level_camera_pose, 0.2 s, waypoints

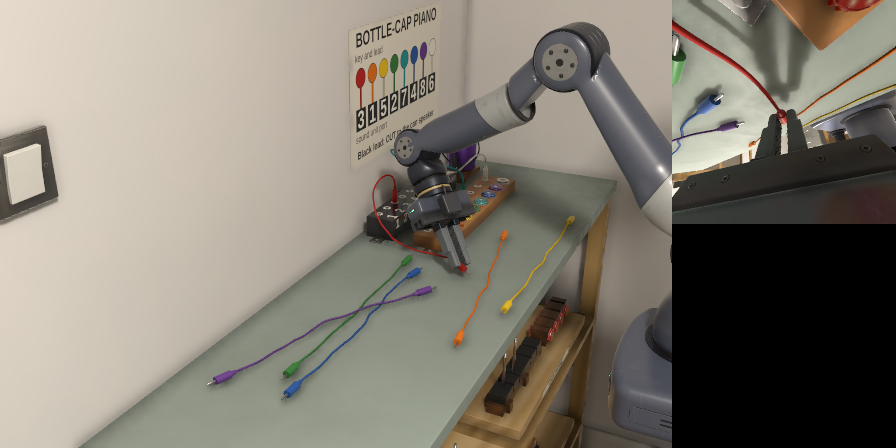R 205 615 1253, 29 76 -59, 89 2 46, 11. Base. Camera 1467, -1 40 92, 100 2 0
R551654563529576441589502546011 B500500500

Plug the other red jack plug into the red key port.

R552649566525583450586505551000
